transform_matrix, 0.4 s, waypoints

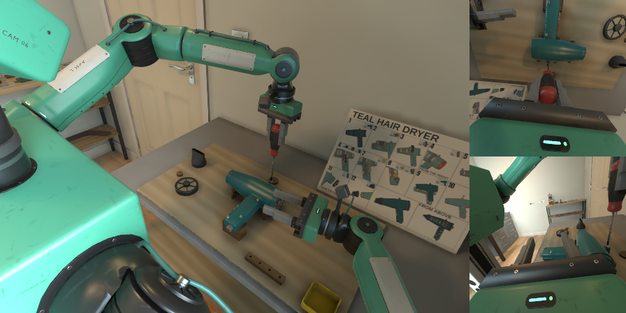R 471 -176 176, -17 99 0, 99 17 -1, 56. L 626 -77 249, -1 -1 -100, 8 100 -1, 29. Base. Camera 39 -394 651, 64 51 -58, 63 -77 2
right matrix: 0.009 0.985 -0.172 0.471 0.000 0.172 0.985 -0.176 1.000 -0.009 0.002 0.176; gripper: 0.056
left matrix: -0.997 0.083 -0.007 0.626 0.083 0.997 -0.008 -0.077 0.006 -0.009 -1.000 0.249; gripper: 0.029
base: 0.000 0.000 0.000

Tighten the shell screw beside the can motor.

right matrix: 0.009 0.985 -0.172 0.471 -0.002 0.172 0.985 -0.176 1.000 -0.008 0.003 0.176
left matrix: -0.668 -0.744 -0.002 0.628 -0.744 0.668 -0.008 -0.079 0.007 -0.004 -1.000 0.250; gripper: 0.000
